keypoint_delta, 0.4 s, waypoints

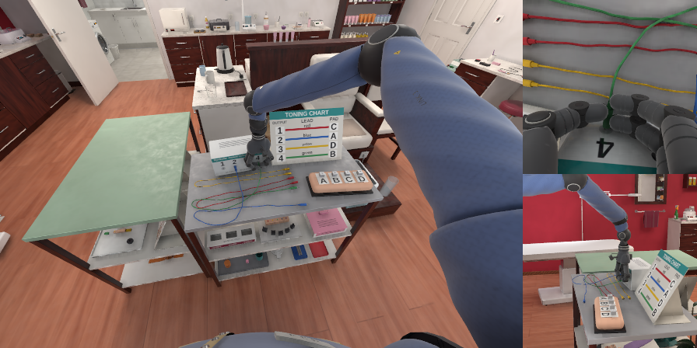R -14 695 730, 0 100 -1, -95 0 -30, 1, tips 0 -14 159, 15 9 160, -15 11 160. Base. Camera 745, 0 72 70, 100 0 0

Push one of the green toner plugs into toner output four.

R497498510496501499504501502t500515491i500488493m500488493 B500500500
